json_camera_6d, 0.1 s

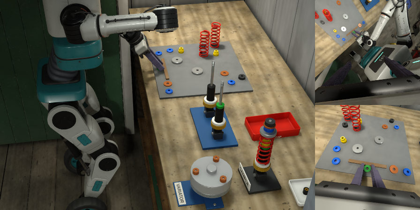R 11 -172 1974, 57 58 58, 16 62 -77, 27. L -120 -591 1807, -21 94 28, -36 19 -91, 128. Base. Camera 1124, -1 -78 -62
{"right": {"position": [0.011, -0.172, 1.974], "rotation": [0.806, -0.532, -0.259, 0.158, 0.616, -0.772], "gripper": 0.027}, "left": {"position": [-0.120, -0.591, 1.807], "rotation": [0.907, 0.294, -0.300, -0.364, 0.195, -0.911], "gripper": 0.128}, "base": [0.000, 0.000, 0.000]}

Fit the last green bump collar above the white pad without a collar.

{"right": {"position": [0.013, -0.192, 1.953], "rotation": [0.807, -0.531, -0.259, 0.158, 0.616, -0.772], "gripper": 0.000}, "left": {"position": [-0.120, -0.591, 1.807], "rotation": [0.907, 0.294, -0.300, -0.364, 0.195, -0.911], "gripper": 0.128}, "base": [0.000, 0.000, 0.000]}
